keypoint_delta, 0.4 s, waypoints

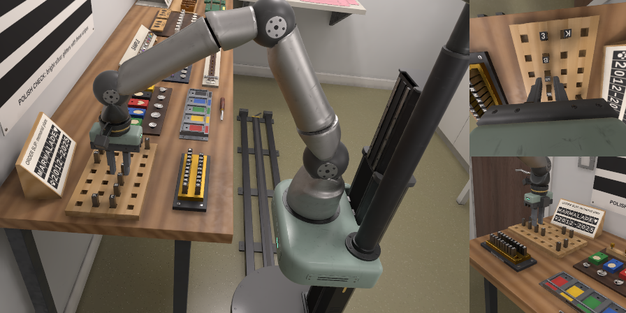R -217 624 728, 0 100 0, -100 0 -1, 23. Base. Camera 687, 7 60 79, 99 -11 0

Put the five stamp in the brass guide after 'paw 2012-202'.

R500520500499499499499499501 B500499500
